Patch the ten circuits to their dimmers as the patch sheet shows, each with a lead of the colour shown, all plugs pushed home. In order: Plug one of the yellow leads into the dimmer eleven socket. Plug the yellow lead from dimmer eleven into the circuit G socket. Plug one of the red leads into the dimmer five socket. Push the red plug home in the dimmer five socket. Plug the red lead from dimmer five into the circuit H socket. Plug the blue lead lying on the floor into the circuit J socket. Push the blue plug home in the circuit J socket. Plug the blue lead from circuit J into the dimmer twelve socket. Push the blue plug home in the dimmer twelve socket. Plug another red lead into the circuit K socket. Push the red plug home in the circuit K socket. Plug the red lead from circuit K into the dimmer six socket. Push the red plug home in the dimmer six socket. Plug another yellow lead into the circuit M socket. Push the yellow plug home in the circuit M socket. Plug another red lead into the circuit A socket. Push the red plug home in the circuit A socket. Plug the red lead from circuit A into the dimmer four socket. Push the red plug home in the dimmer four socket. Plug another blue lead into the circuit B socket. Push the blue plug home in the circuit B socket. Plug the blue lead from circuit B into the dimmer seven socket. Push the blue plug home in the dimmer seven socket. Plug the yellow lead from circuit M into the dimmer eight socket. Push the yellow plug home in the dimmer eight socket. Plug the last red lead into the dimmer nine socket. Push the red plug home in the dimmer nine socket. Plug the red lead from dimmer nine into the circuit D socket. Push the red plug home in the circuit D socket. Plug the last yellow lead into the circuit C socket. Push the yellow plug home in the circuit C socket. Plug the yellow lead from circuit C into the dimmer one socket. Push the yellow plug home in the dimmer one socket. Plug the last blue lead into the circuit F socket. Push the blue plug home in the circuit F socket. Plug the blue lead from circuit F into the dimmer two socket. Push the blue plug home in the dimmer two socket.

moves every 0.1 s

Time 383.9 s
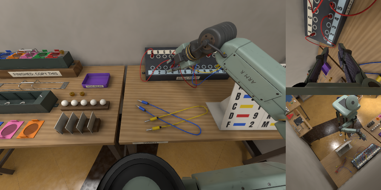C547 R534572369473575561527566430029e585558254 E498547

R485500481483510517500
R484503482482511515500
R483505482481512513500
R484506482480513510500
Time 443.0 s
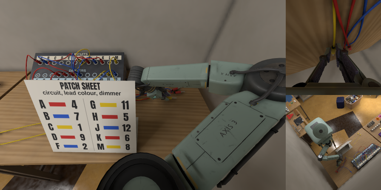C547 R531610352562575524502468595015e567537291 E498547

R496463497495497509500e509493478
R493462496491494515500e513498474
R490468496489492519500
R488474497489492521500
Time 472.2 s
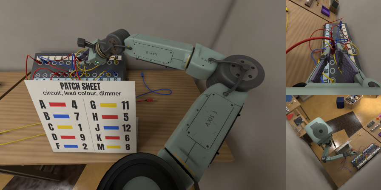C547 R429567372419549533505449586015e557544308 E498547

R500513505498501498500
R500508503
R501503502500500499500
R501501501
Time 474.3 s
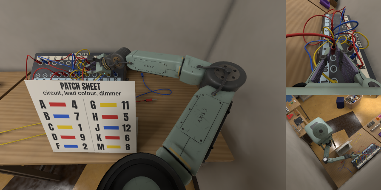C547 R428585380419547536505444583015e556552313 E498547

R500506507
R500503505
hold
hold
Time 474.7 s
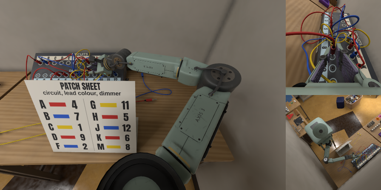C547 R428587383420547536505444583015e555554314 E498547

hold
R501501502
R501503504
R501505504
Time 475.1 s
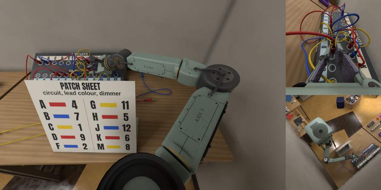C547 R428587384420547536505444583015e555555315 E498547

R500507504
R501511506
R502513507
R502513508
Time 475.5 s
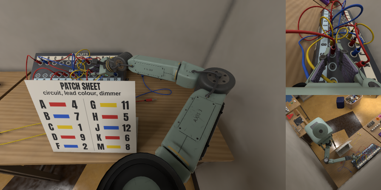C547 R429592386419547536505444583015e555559316 E498547

R502514507500500499500
R502511506
hold
hold
hold
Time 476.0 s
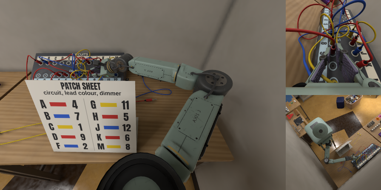C547 R429593387419546536504444583015e555561317 E498547

R501505503
R500502501
R500501500
R500500500500500499510
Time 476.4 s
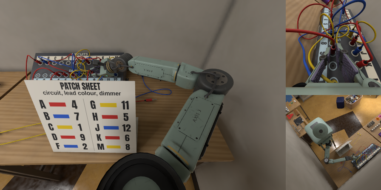C547 R429593387419547536504444583015e555560316 E498547

R500500500500500499507
hold
R500500500500500500500
R499500499
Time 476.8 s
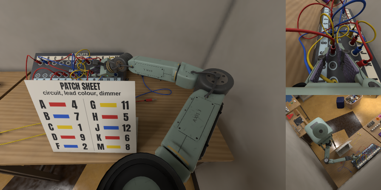C547 R429593387420547536504444583022e555560316 E498547

R497495496e498490499
R494490494
R493487493
R494487492
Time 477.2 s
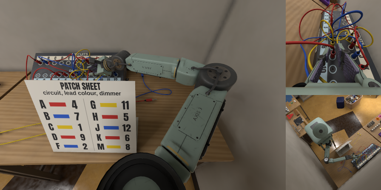C547 R427589384420547536504444583022e554555316 E498547

R495487492
R495488493
R496493496
hold
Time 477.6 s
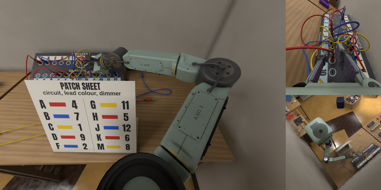C547 R425585382420547536504444583022e553550315 E498547

hold
R500500500500500500488
hold
hold
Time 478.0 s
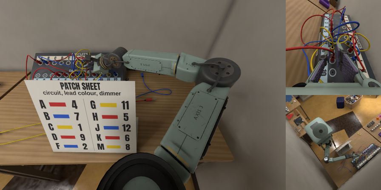C547 R425585382420547536504444583012e553550315 E498547

hold
hold
R501503502
R502506503
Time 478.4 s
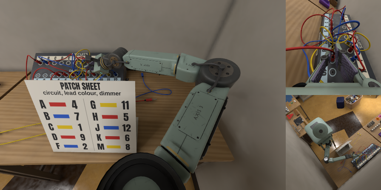C547 R425585382420547536504444583010e553550315 E498547

R502509505
R502511506
R501512506
R502516508
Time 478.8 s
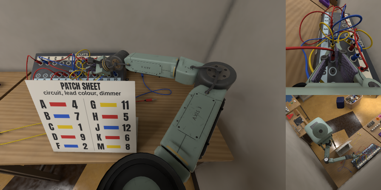C547 R426589384419547536504443582010e553554316 E498547

R501516508
R501515507
R501515508
hold
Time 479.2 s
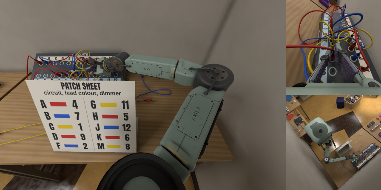C547 R425590385419545536504443582010e553556318 E498547

hold
hold
R501510504
R500505502
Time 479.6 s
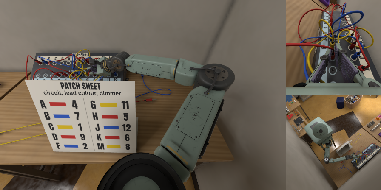C547 R426590385419546536504443582011e553555317 E498547

R498500500
R498497498499500500518
hold
R499499499500500500500
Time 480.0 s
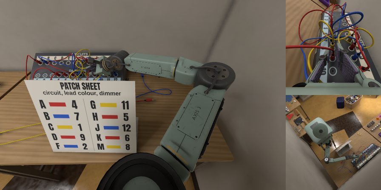C547 R426589384419547536504444583021e553554316 E498547

R500500500
hold
hold
R501499500
R505497498
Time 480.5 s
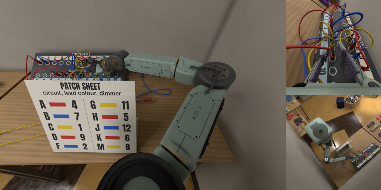C547 R426589384419547536504444583029e553554316 E498547

R510495496
R518490492
R525485486
R533479481500500498500
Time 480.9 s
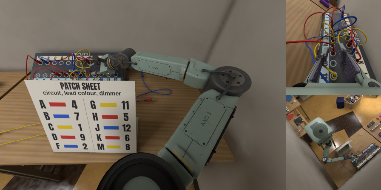C547 R433585380420547536505444583029e559554310 E498547

R539474476499499495500
R538472473498498487500
R534473473497497481500
R530474475496498477500e497468485
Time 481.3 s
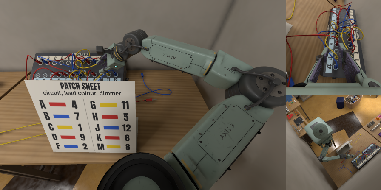C547 R449573369428561534493446584029e567546297 E498547

R529477477496499475500e493476494
R533478476495502476500e493484498
R537479476495505478500e496492500
R542485477493510482500e500500500
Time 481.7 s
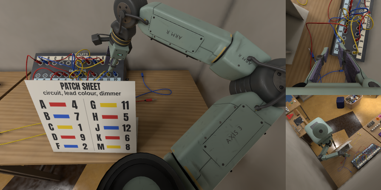C547 R466563357458586530480459589029e565539295 E498547

R545493480492514484500e503506500
R543505486492515483500e500501500
R538515491493513480500e495487497
R531522495495510476500
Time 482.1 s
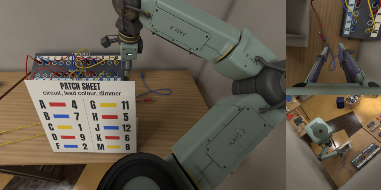C547 R484566351488596526490473596029e566539293 E498547

R527526497496507474500e484481506
R524530500497505474500e484493515
R523536501498504475500e485494514
R519542500499502480500
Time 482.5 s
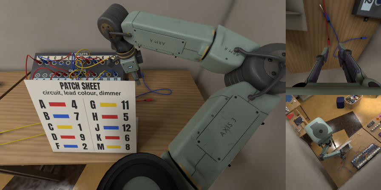C547 R494580351525594521488481597029e560533297 E498547

R516544500500501486500
R511540500500501492500
R505532500
R501522500500500499500
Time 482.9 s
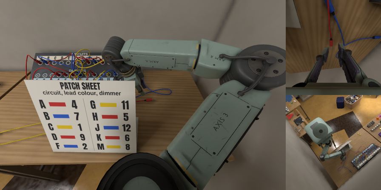C547 R498596351535591521487483598029e559535300 E498547

R501514500
R500508500
R500504500
R500501500
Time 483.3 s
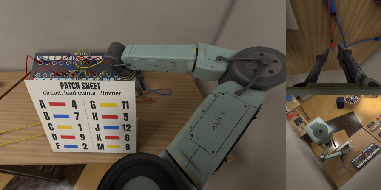C547 R498600351536591521487483598029e559537301 E498547

hold
hold
R503504500502501498500
R505508501504502496500
R506510502506503493500
